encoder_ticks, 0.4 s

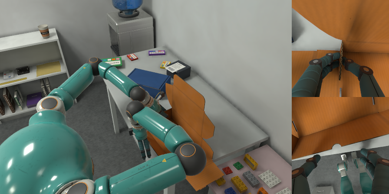R joints 130 47 -80 119 -85 83 25, 408 6 46, 10 5 -99, -24 -97 -7, 100, tips 0 -59 145, 12 58 147, -12 58 147. L joints 119 67 -82 117 -123 72 -6, 608 127 43, 62 -5 -79, -3 -100 4, 0, tips 0 7 145, 12 -7 146, -12 -8 146. Torso joints 304. Base. Camera 119 -612 855, 36 70 -62, 87 -49 -4
3532,2577,1143,3402,1083,2994,2335,100,0,-59,145,12,58,147,-12,58,147,3400,2811,1115,3379,646,2871,1978,0,0,7,145,12,-7,146,-12,-8,146,304,0,0,2048

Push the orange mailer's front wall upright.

3535,2581,1156,3310,1104,3015,2238,100,0,-59,145,12,58,147,-12,58,147,3387,2808,1109,3385,614,2869,1999,0,0,-5,139,12,3,142,-12,3,141,303,0,0,2048
